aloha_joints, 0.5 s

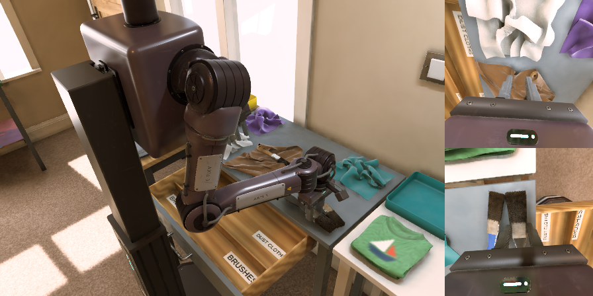R joints -19 -6 15 110 -22 -90 -84, 344 -274 833, 0 0 -100, -100 0 0, 35. L joints 26 40 -43 102 -80 -39 33, 418 149 887, 10 -18 -98, 99 0 10, 28. Torso joints 847. Base. Camera -241 -683 1613, 45 67 -59, 78 -61 -10
[0.459, 0.702, -0.757, 1.776, -1.401, -0.678, 0.581, 0.25, -0.327, -0.098, 0.270, 1.924, -0.383, -1.576, -1.473, 0.32, 0.847, 0.000, 0.000, 0.000]

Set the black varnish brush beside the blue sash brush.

[0.459, 0.702, -0.757, 1.775, -1.401, -0.678, 0.581, 0.25, -0.322, -0.096, 0.267, 1.919, -0.382, -1.576, -1.471, 0.29, 0.847, 0.000, 0.000, 0.000]
